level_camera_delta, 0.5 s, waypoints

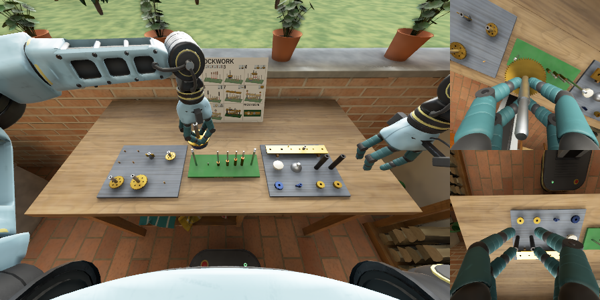R 407 344 230, 0 100 0, -100 0 0, 29, tips 19 -22 131, 19 22 131, -19 22 131, -19 -22 131. L -79 337 313, -1 100 -1, 91 1 42, 7, tips 19 11 131, 19 -12 131, -19 -6 130, -19 5 130. Base. Head 0 52. Camera 551, 0 79 61, 100 0 0

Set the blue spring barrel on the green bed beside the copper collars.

R499500500500500500499t500500500i500500500m500500500r500500500 L515590510501504500493t500488495i500520491m500516492r500484492 B500500500
